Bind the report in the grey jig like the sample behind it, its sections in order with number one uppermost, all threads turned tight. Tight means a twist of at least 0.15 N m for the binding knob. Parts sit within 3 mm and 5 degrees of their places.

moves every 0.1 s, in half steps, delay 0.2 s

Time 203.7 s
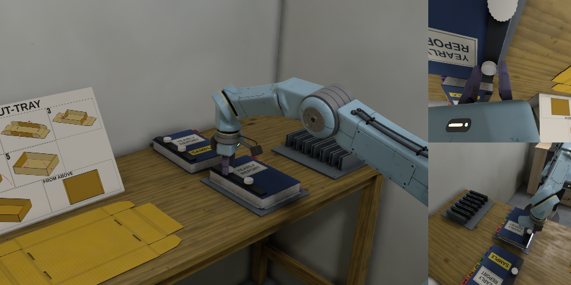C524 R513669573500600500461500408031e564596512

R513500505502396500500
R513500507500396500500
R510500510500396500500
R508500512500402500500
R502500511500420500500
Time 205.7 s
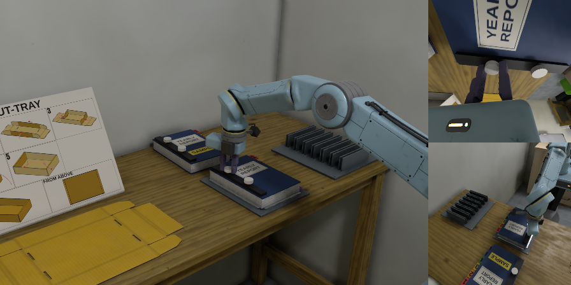C524 R517669575500600500582500443023e570595517

R491500496500606500500
R488500497500608500500
R488500499498608500500
R489500502498610500500
R489500504500610500500
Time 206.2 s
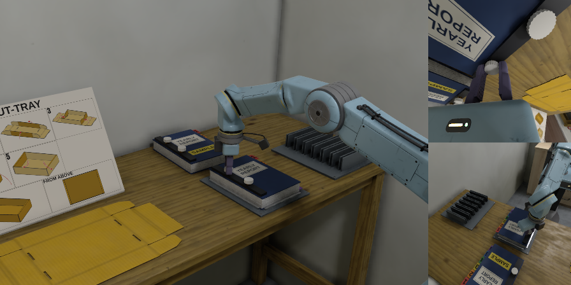C524 R515669574500600500508500400023e566596514

R490500506500608500500
R492500507498608500500
R494500509498610502500
R496500509500606502500
R498500510500606500500
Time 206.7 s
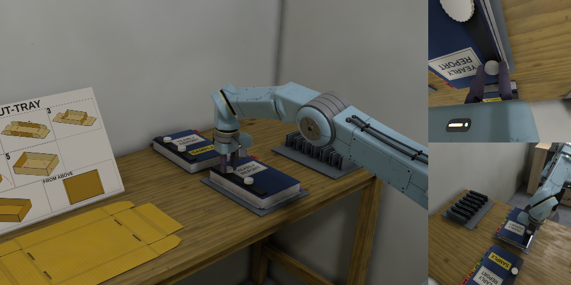C524 R512669576500600500413500450023e562602513

R498500510500604500500
R500500510500602502500
R502500509500602502500
R504500509500604502500
R505500507500604500500
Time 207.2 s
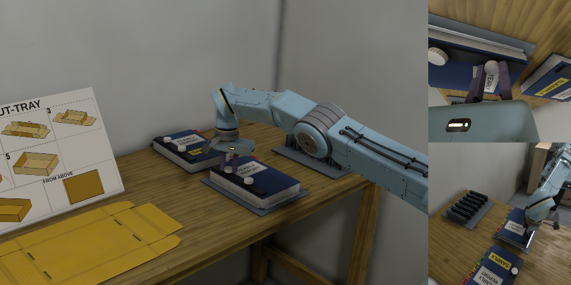C524 R512669578500600500411500545024e562609514

R507500506500604500500
R507500504500604502500
R508500502500604502500
R508500500500604502500
R509500498500604500500
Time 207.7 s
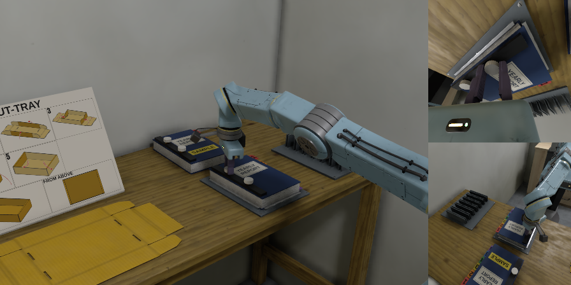C524 R514669580500600500487500599024e561609514

R507500495500606500500
R507500495500600500500
R505500497500582500500
R502500498500556500500
R500500500500528500500
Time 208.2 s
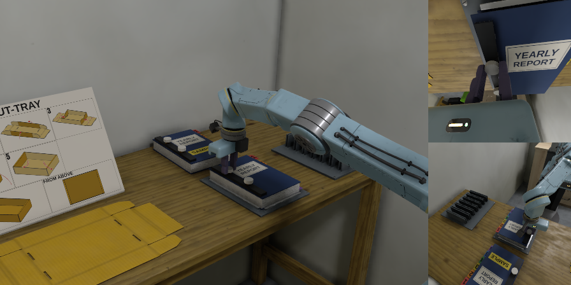C524 R517669579500600500575500567023e558605510

hold
hold
R503500505502500500510
R505500505502496500508
R503500507500476500500
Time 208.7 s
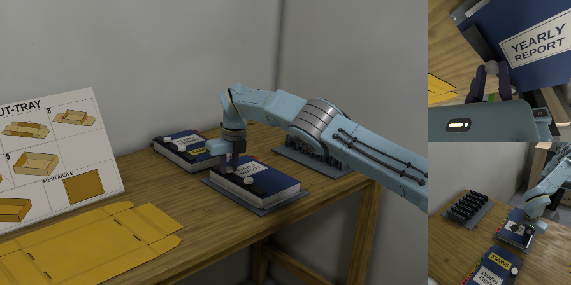C524 R517669578500600499589500545023e557604509

R498500508500450500500
R494502509500422500500
R492502508500404500500
R488500508500396500500
R488498506502396500500
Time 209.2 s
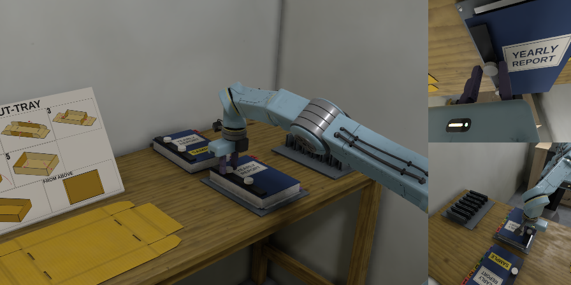C524 R517669580500600500568500573031e559606511

R485500503502394500500
R486500499504392501500
R486502497502394500500
R486496491502396500500
R490502492502396498500
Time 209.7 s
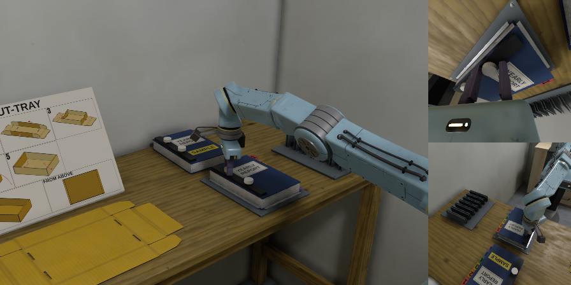C524 R514669581500600501485499599031e562610515

R490500488500396498500
R493500486498396498500
R496502489498398498500
R499500485500396498500
R501500486500394498500
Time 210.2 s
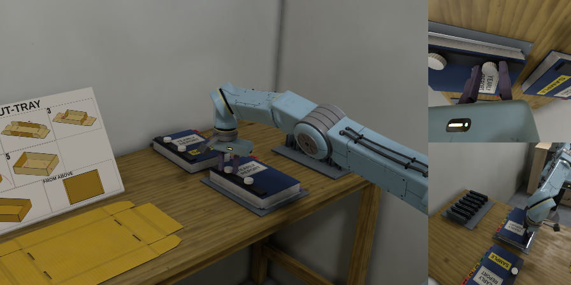C524 R510669578499600501406499533031e562609514

R503498484500392500500e497466487
R507500487500392500500
R509500488502394500500
R512500490502392500500
R514498493500392500500
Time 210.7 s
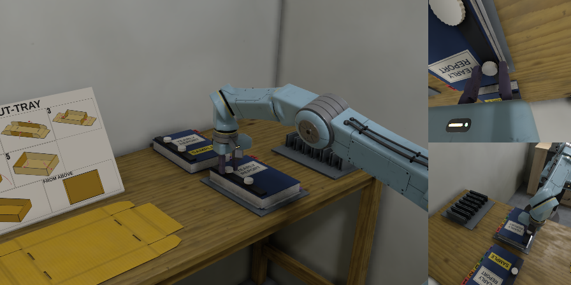C524 R511669574500600500421500438031e562602512

R515498497500392500500
R515500499502392500500
R514500501502394500500
R513500505500396500500
R512500509500396498500
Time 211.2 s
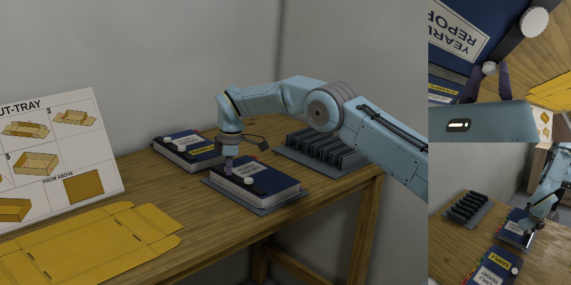C524 R514669573500600500501500400031e566594513

R510500510500396500500
R506500510500402500500
R504500511500420500500
R498500510500444500469
R497500505500472500500
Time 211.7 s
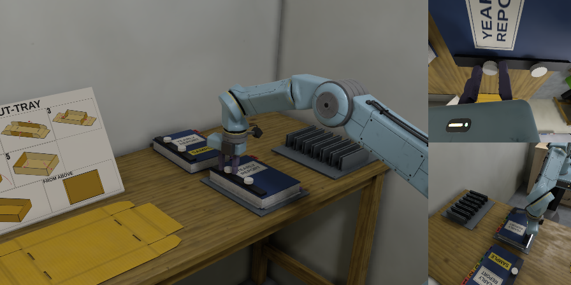C524 R518669575500600500588500453031e571594517

hold
hold
R498500500500508500500
R498500498500528500500
R497500495500552500500
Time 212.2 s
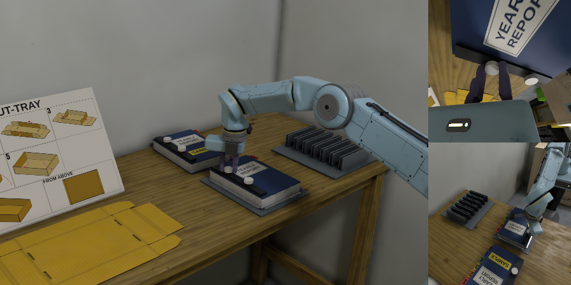C524 R517669576500600500597500478024e571596518

R495500493500578500500
R494500490500596500500
R492500492500600500500
R489500493500604500500
R489500495500604500500
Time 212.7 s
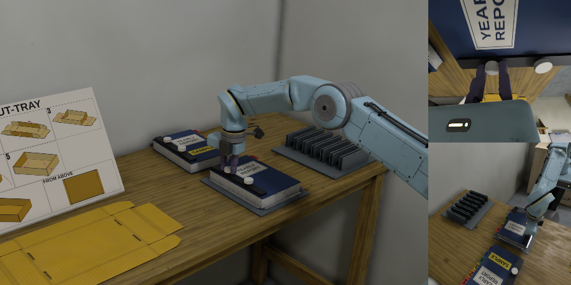C524 R517669575500600500571500429024e569595516

R488500497500606500500
R488500499500608500500
R487500501500608500500
R489500504500608500500
R488500506500610500500
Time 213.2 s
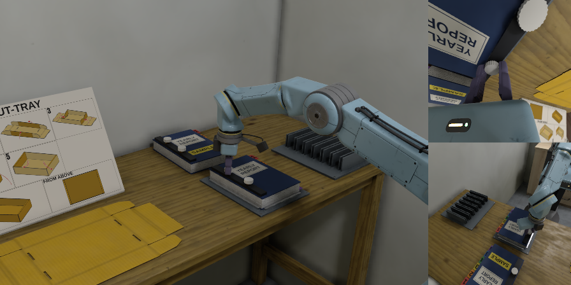C524 R514669574500600500490500401024e565597513

R490500508498608500500
R492500508498608500500
R493500511500608500500
R497500512500608500500
R499500512500606502500
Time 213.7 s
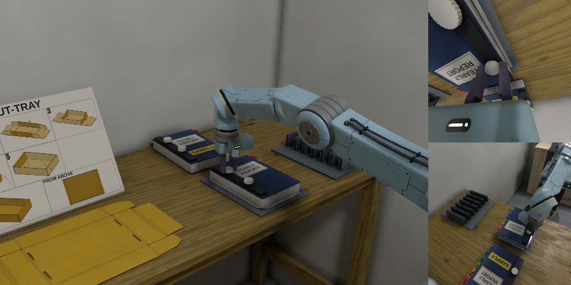C524 R512669576500600500406500467024e562604513

R502500511500602502500
R502500511500602500500
R504500509500604500500
R507500508502602502500
R507500506500604500500
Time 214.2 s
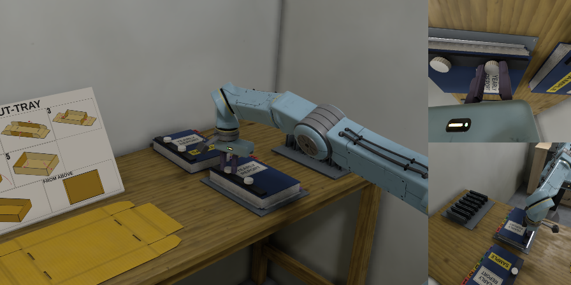C524 R512669578500600500415500553024e562611515

R507500504500604500500
R508500502500602500500
R508500502500592502500
R506500501500572502500
R504500501500548500500
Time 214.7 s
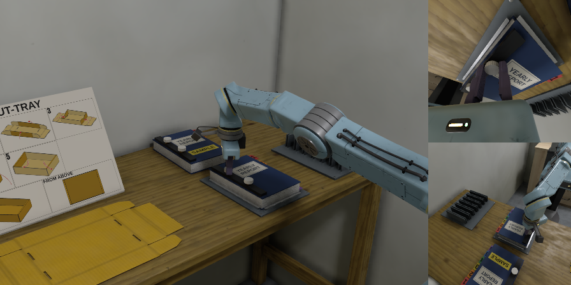C524 R515669580501600500505500600024e561609513

R504500501500526500500
R502500500500514500500
R502500500500512500500
R502500500500508500500
hold
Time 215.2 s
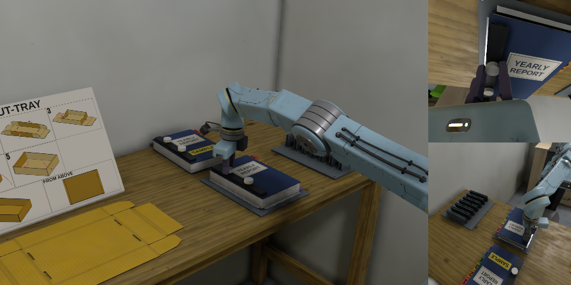C524 R515669580500600500543500590023e560607512

hold
R503500503500502500510
R505500507500498500508
R502500509500478500500
R495502503500454500500
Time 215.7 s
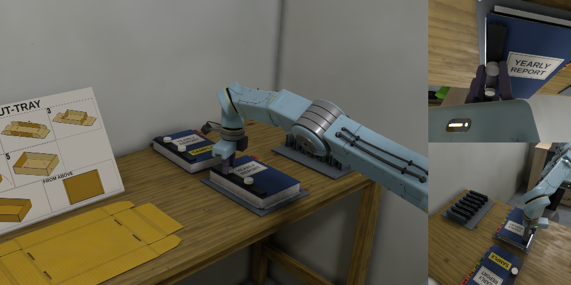C524 R516669580500600500547500588026e560607512

R490500500502428500500
R487500501502406500500
R485500501502396500500
R486500497504394501500
R485498493504396501500
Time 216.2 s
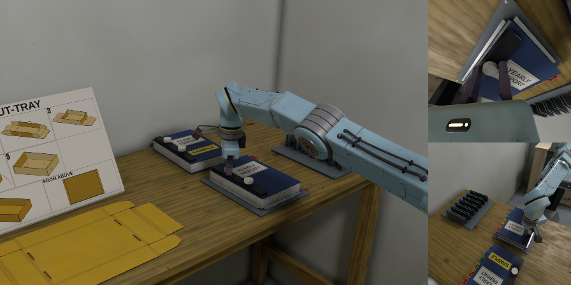C524 R514669581499600500487499599031e562610515

R486498489502396498500
R490504490501396496500
R494500488498400498500
R500500490498418498500
R504500491498438498469
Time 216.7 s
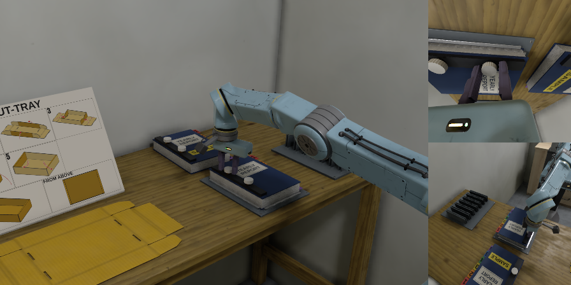C524 R511669579499600501415498552031e562610514

R504500493500466500500
R502500498500488500500
hold
R498500502500502500500
R498500502500514500500
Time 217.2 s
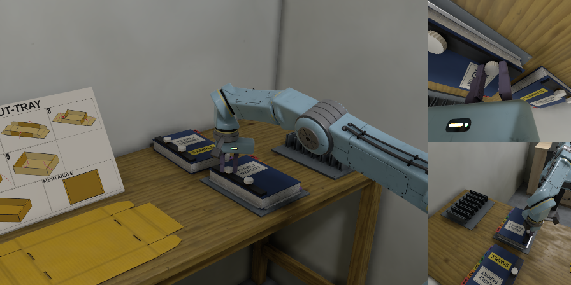C524 R512669577500600500400500507023e562607514

R497500503500530500500
R499500506500548500500
R498500508500562500500
R500500508500570500500
R500500508502570500500
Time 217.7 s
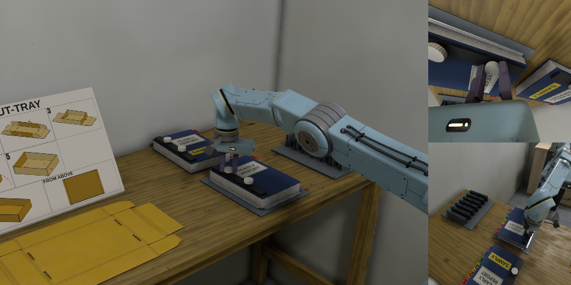C524 R512669578500600500405500531023e562608514

R501500506502558500500
R501498504502546502500
R499500504500532502500
R499500504500520500500
R499500504500514500500
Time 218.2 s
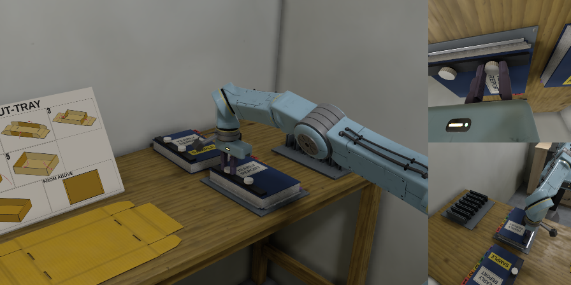C524 R512669579500600500432500574023e562610514

R498500502502512500500
R498498502502508502500
hold
hold
R498500502500506500500
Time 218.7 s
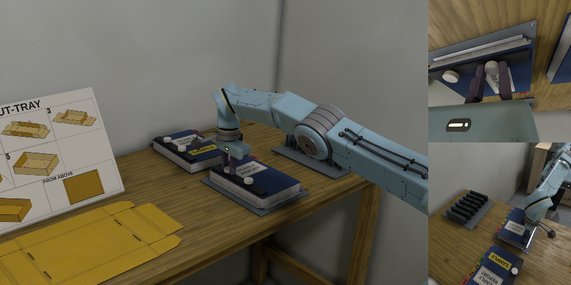C524 R513669579500600500439500579023e562610514

R498500502500508500500
R500500502500512500500
R500500502500516500500
R498500502500514500500
R498498502502510502500
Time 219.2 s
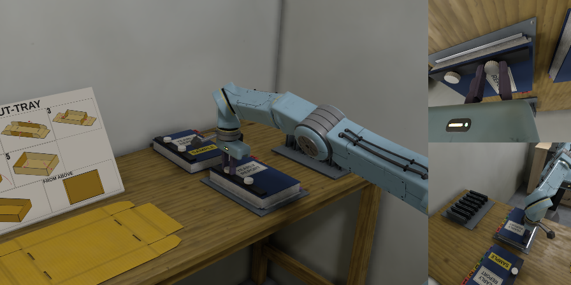C524 R513669579500600500443500582024e562610515

hold
R498500500500504500500
hold
hold
R498500502
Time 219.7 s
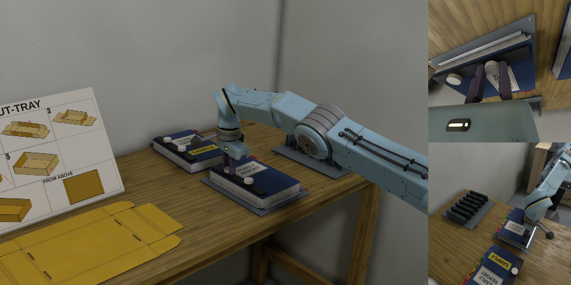C524 R513669579500600500448500585024e562610514

R495498503500502500510
R495498505
R497494503500502500509
R507474495
R514456483e484414462
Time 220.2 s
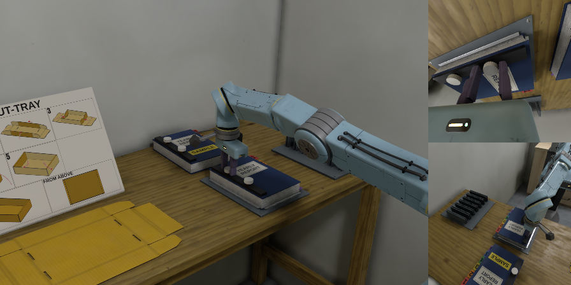C524 R512669580500600500448500586034e563613516

R523464470e481400449
R530486466
R533500464
R531500462500500500503
R531500462
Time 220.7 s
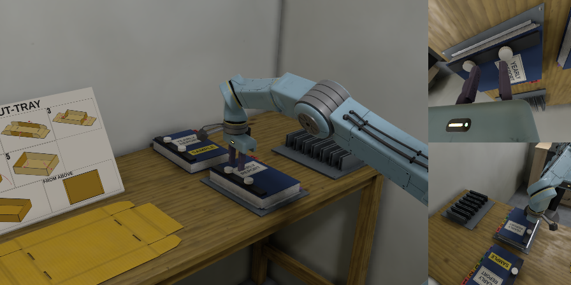C524 R518662574500600500449500586034e560594507

R528500465
R520500476
hold
hold
hold
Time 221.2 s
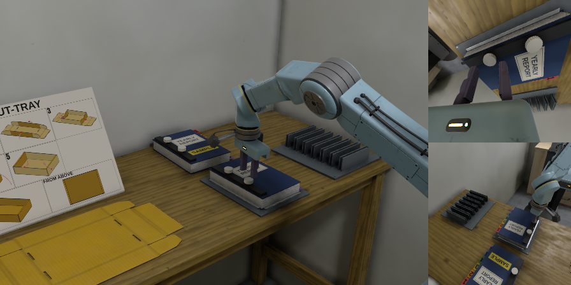C524 R525662566500600500449500586037e560580498

hold
hold
R502500502
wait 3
R500506500
R500516500
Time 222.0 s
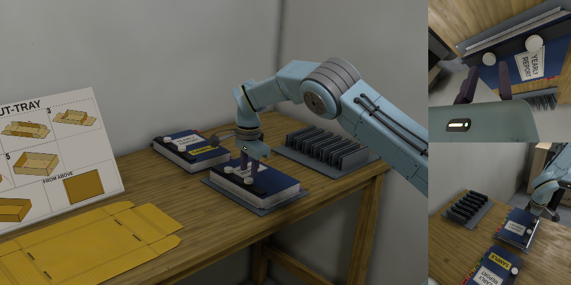C524 R525662566500600500449500586037e560580498

R498528498
R499532496
R502524492
R506514493
R503506495
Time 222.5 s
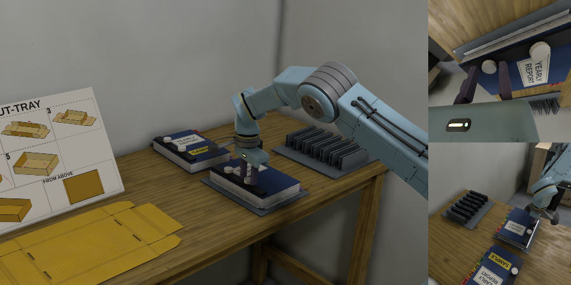C524 R525668565500600500449500586037e559582499

hold
hold
R500498500500500500463
hold
R500500500
hold
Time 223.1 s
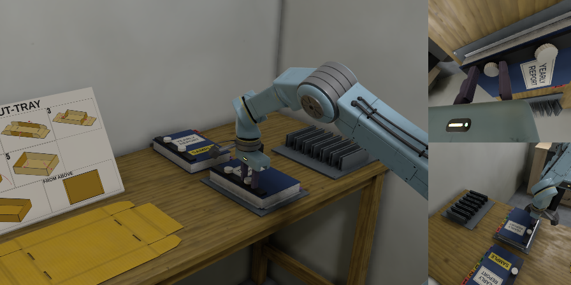C524 R525669565500600500449500586037e559582498

hold
hold
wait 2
R499500504500504500500
R499500504500508500500
R501500504500516500500
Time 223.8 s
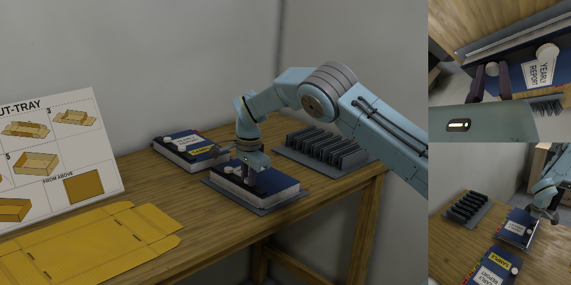C524 R526669564500600500449500586023e559582498

R501500504500522500500
R501500504500520500500
R499500504502514500500
R499500504502512500500
R499500504500514500500
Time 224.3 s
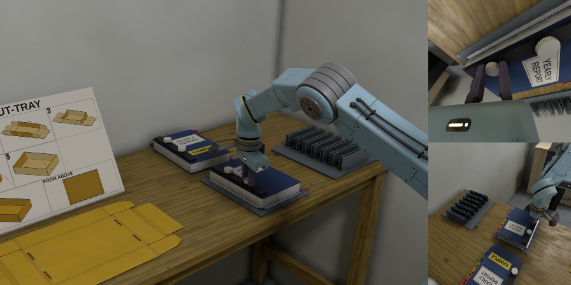C524 R526669564500600500459501591023e558583498

R500500502500514502500
R500500502502512502500
hold
R500500502500504500500
hold
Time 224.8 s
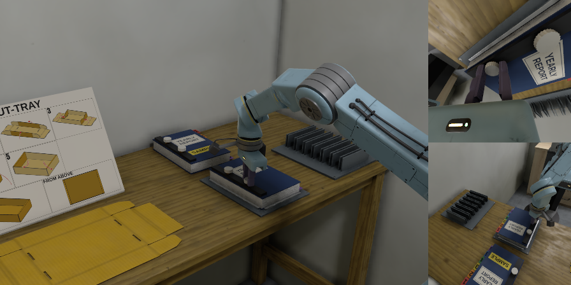C524 R526669565500600500469500595024e558583497

hold
R497500503
R497500503500502500510
R496496507
R498486508500502500510
R504458499
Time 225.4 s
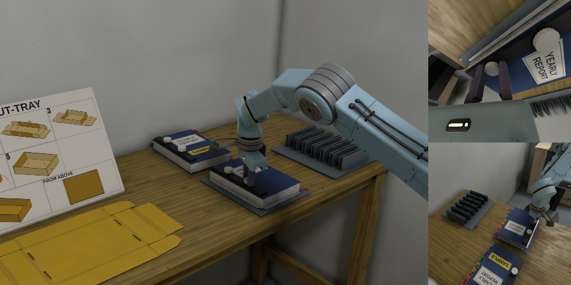C524 R526669565500600500470500595027e557583497

R511428486500500500508
R531418462
R550422441500500500510
R553430436
R549442443
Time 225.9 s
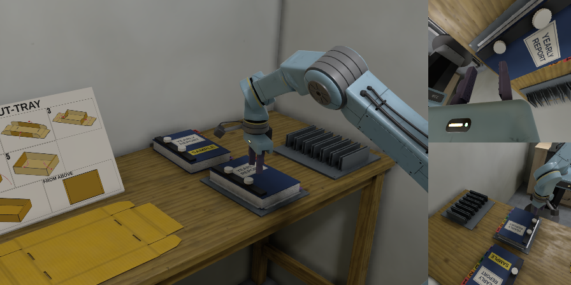C524 R531654560500600500471500596044e561573493

R536462459
R522476474
R511490488
hold
hold
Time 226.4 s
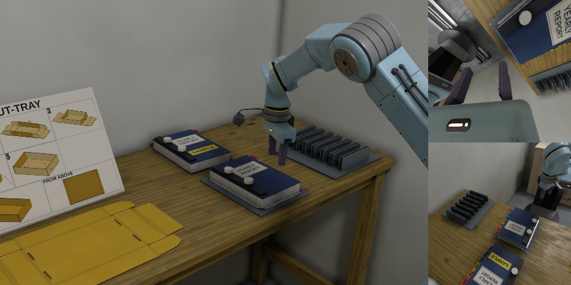C524 R540642549499600500471500596050e568555481

hold
hold
hold
hold
hold
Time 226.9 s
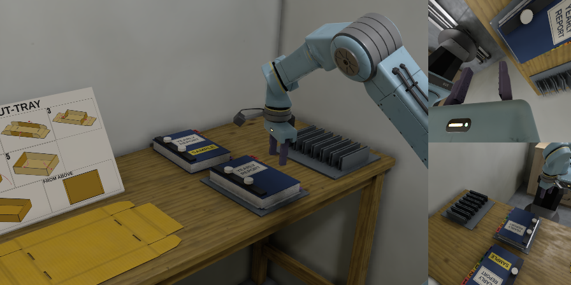C524 R541642549500600500471500596050e569555480

hold
hold
hold
hold
hold
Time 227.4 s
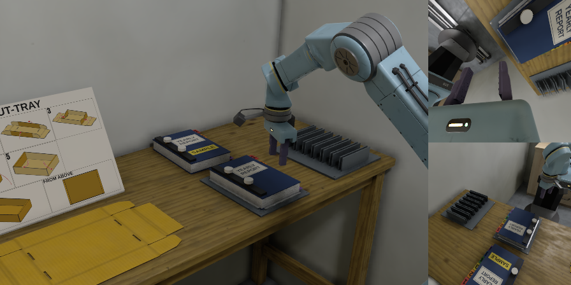C524 R541642549500600500471500596050e569555480

done
